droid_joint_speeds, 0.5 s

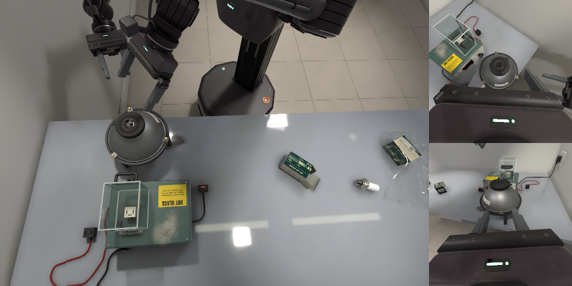R joints 69 53 -55 95 -43 15 -110, 637 -89 163, 47 82 -32, 87 -48 4, 51. L joints 129 22 -102 74 -71 6 -46, 673 80 276, 66 -13 -74, -19 -98 0, 110. Torso joints 488. Camera 805 417 729, -32 -21 -92, -66 75 5

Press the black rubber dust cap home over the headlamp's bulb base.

[0.00, -0.01, 0.00, 0.00, 0.00, -0.01, 0.00, 0.54, 0.00, 0.00, 0.00, 0.00, 0.00, 0.00, 0.00, 0.00, 0.000]
